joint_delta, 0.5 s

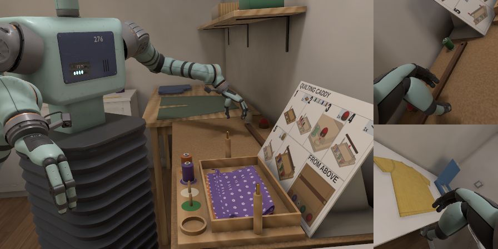R joints 2 22 8 140 42 -109 57, 400 -333 196, 25 -8 -96, 93 -26 26, 45, tips 13 10 105, 18 68 105, 3 68 105. L joints -37 59 22 118 63 -57 41, 282 519 99, 1 0 -100, -96 -28 0, 45, tips 13 -10 105, 18 -68 105, 3 -68 106. Torso joints 310. Base. Camera 793 -541 424, -56 78 -29, 82 57 -7

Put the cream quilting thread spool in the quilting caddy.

Rt500500500m500500500 L510511551318542526482501t500500500i500500500m500500500 B500500500
